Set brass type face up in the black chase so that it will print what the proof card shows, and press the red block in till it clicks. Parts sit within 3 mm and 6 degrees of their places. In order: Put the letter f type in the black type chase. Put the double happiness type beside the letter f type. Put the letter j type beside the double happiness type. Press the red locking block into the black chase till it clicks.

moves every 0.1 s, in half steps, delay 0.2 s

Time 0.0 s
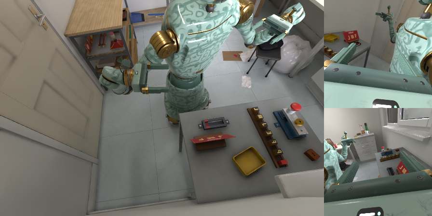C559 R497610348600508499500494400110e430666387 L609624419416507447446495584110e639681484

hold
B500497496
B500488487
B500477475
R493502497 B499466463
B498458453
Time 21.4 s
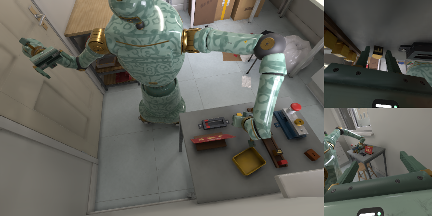C559 R379610371581508442443494418110e347666440 L581680336510581558402500518027e585596364

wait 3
L500496498
L499490496
L496484493500500498500
L493478489496496493500
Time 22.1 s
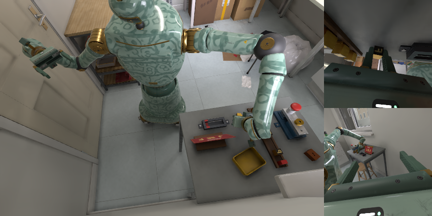C559 R379610371581508442443494418110e347666440 L581680336511581558402500518023e585595364

L489470486490484476500
L484466485486472458500
L477466487480464447500
L471468490475460444500e481472496
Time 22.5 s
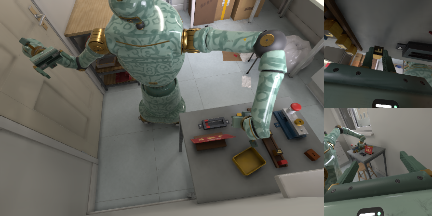C559 R379610371581508442443494418110e347666440 L579674333519582554402519505023e582591363

L467468491471460445500e480476494
L464470494467460446500
L460474497464460449500
L457476499462460449500
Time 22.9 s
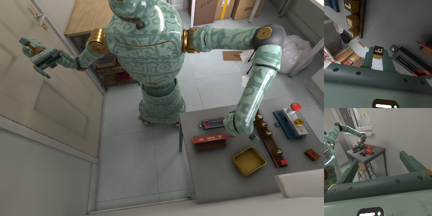C559 R379610371581508442443494418110e347666440 L572667331538581545422554469023e577585362

L457480499458460450500e480496484
L457484500454462453500e487512480
L457488501451464458500e483514477
L458492503450464458500e477516472
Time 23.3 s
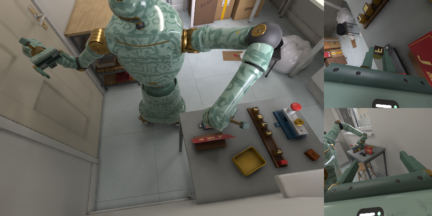C559 R379610371581508442443494418110e347666440 L561663330558575532464559428023e572583358

L462496503446466459500e473518469
L466500502443468464500e466516469
L472502502443470468500e463510471
L480504501446474471500e465514473
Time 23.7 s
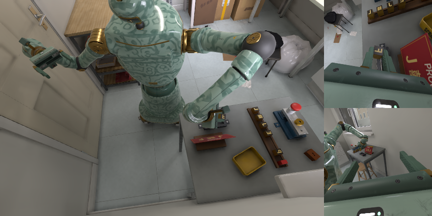C559 R379610371581508442443494418110e347666440 L553663331571567520495533406023e566587352

L484506500458482479500
L490506502475488487500
L494504501488494494500
L496504501
